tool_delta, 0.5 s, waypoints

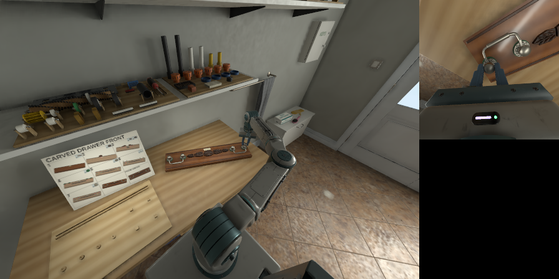R 254 686 725, -1 100 -1, -98 -1 19, 24. Base. Camera 765, 0 67 75, 100 0 0

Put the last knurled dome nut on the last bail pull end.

R489502507501499500486 B500500500
